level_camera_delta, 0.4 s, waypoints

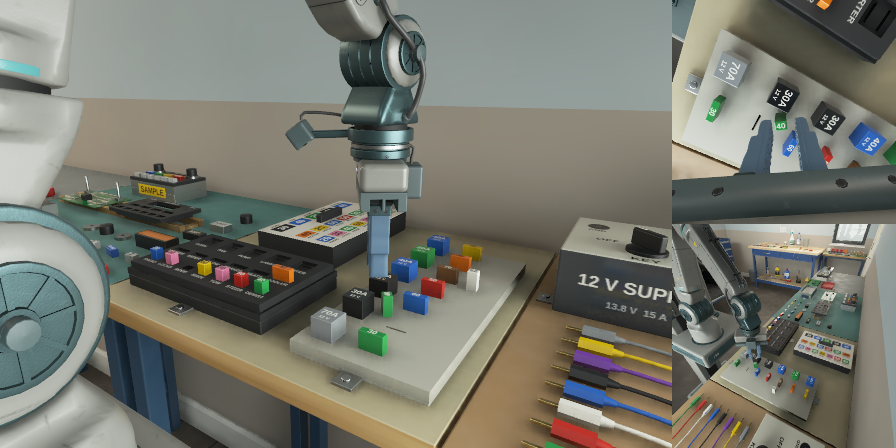R 47 193 494, 0 100 0, 0 0 100, 22. Base. Camera 275, 0 29 96, 100 0 0

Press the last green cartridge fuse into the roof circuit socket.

R512519495500495499500 B500500500
